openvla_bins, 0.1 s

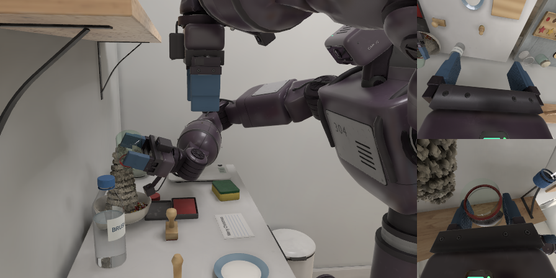R -189 25 816, -83 -24 -50, 28 61 -75, 59. L -10 -63 524, -1 97 25, 11 25 -96, 94. Camera 441, 1 -97 -25

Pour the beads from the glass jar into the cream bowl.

127 124 128 121 133 131 134 128 128 128 128 128 128 255
